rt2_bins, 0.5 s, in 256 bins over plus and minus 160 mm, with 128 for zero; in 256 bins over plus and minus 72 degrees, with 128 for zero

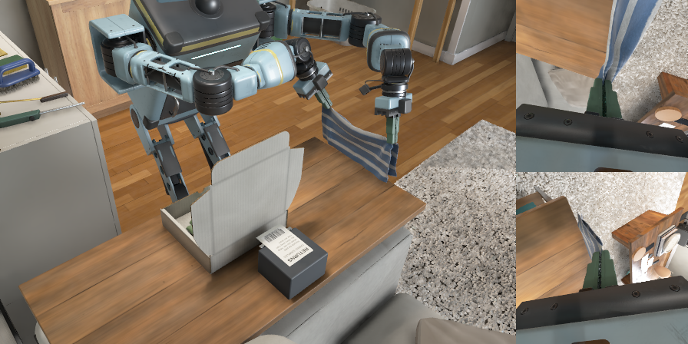R 410 247 157, 28 47 -84, -5 88 48, 2. L 656 258 158, 31 -15 -94, -5 98 -17, 2. Base. Camera 1263 -703 866, -61 49 -62, 61 79 3

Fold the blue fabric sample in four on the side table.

0 131 83 109 118 127 128 255 130 83 109 132 129 128 247 128 128 128
